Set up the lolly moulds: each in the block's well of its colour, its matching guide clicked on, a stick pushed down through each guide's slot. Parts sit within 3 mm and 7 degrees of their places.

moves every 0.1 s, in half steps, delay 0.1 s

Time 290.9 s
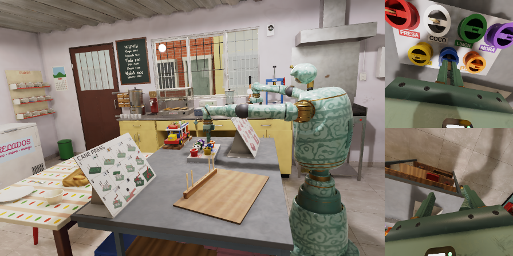C512 R644587773500600500597500524069e706543738 L524615642500600500529500596009e574555590

hold
hold
L500506498
L500502498500502500515
L500500498
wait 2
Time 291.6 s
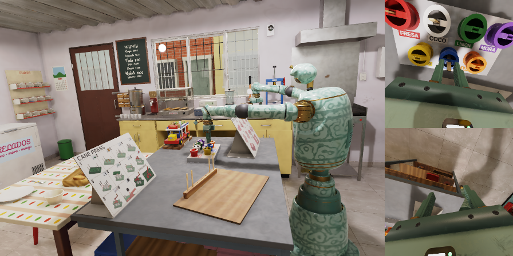C512 R643587773500600500597500523069e706543738 L524616642500600500530500595024e573555589

L502496500
L502484500
L500466496
L500438488
L501422476502502502503
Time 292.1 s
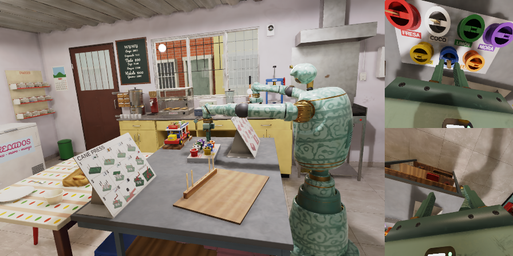C512 R643587773500600500597500523069e706543738 L524612642500600500530500595024e573553589

L498440444502504504500
L493470412502506504500
L491492398502506504500e491488392
L491502396504506504500
L493506396504508504500
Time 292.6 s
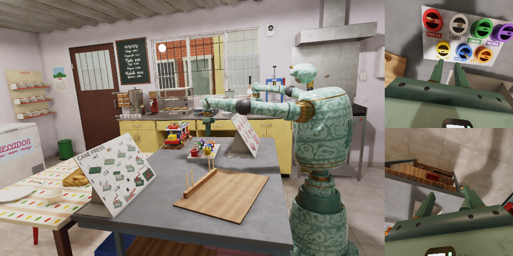C512 R643587773500600500597500524069e706543738 L523600624496600502534499594027e571546568

L491506396502508506500
L491506396502506506500
L491506396502506504500
L491504396502508504500
L491504398502508506500
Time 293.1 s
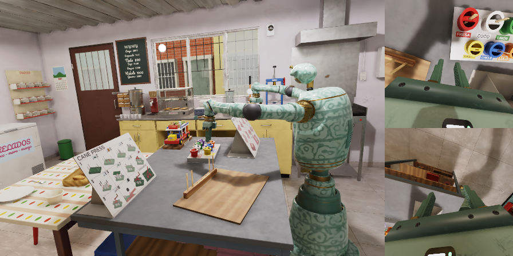C512 R643587773500600500597500523069e706543738 L521601596491599506540498592027e576549541

L493506398502506506500
L493506396502506506500
L493506396502506506500
L491506398500506506500
L491504402500506506500
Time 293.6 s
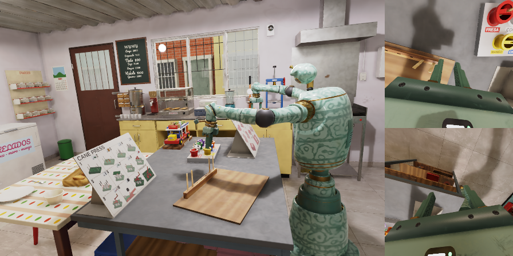C512 R643587773500600500597500523069e706543738 L519603567486599509547499588027e586554521

L493504408502506506500
L494502430502506504500
L497502454
L499502480
L500500496
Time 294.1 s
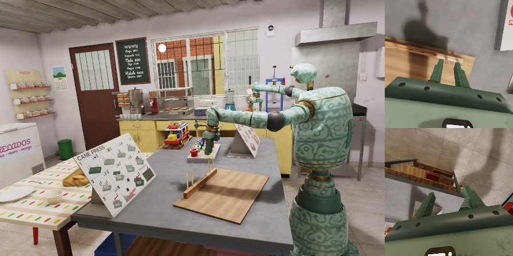C512 R643587772500600500597500523069e706543738 L518604545483598511551499586027e593557512

hold
hold
L500508500
L500520502
L502536502
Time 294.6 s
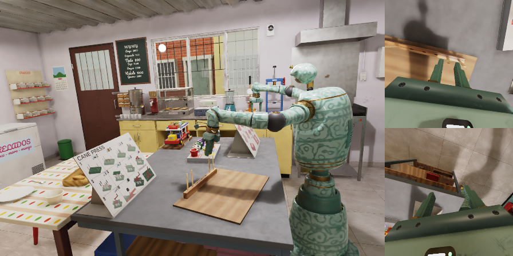C512 R643587773500600500597500523069e706543738 L517606545483598511551500586027e593557512

L502544502
L500538500500500502500
L500526500
L502512500
hold
